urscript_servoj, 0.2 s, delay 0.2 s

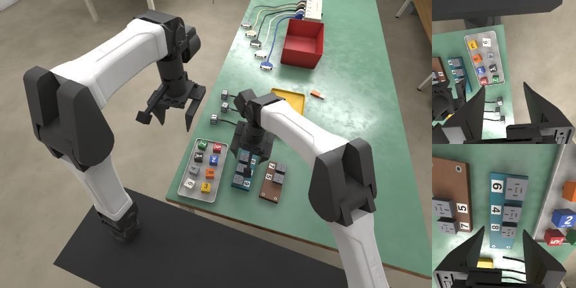R joints 45 53 56 63 96 42, 395 47 48, 17 2 -99, -4 100 2, 75. L joints 7 10 84 85 89 9, 333 259 217, 1 -2 -100, -4 100 -2, 75. Camera 20 24 693, 51 19 -84, 34 -94 0
servoj([0.7771, 0.9220, 0.9788, 1.1061, 1.6714, 0.7303]) # right
rq_move(0) # right
servoj([0.1167, 0.1824, 1.4606, 1.4888, 1.5566, 0.1528]) # left
rq_move(0) # left

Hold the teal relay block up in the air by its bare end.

servoj([0.7827, 0.9409, 0.9565, 1.1118, 1.6747, 0.7347]) # right
